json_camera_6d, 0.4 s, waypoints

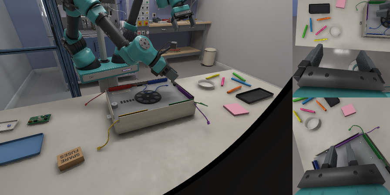R 122 -100 686, 78 55 30, 0 49 -87, 28. L 217 -404 858, 30 95 -4, -95 29 -14, 94. Camera 422, -1 -85 -52
{"right": {"position": [0.122, -0.100, 0.686], "rotation": [0.624, -0.681, -0.382, -0.002, 0.488, -0.873], "gripper": 0.028}, "left": {"position": [0.217, -0.404, 0.858], "rotation": [0.125, -0.082, -0.989, -0.946, 0.290, -0.143], "gripper": 0.094}}

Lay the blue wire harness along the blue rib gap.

{"right": {"position": [0.055, -0.123, 0.732], "rotation": [0.537, -0.786, -0.306, 0.258, 0.498, -0.828], "gripper": 0.028}, "left": {"position": [0.217, -0.404, 0.858], "rotation": [0.125, -0.081, -0.989, -0.946, 0.291, -0.143], "gripper": 0.094}}
